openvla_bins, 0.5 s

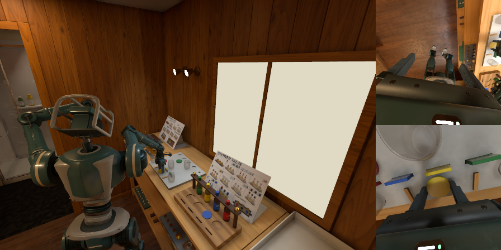R -226 385 1443, 1 94 34, 53 28 -80, 56. L -668 55 1192, 0 94 34, 99 -6 15, 110. Base. Camera 893, 0 -94 -34

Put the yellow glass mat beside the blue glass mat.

127 105 119 128 128 128 108 128 128 128 128 128 128 255 128 128 128
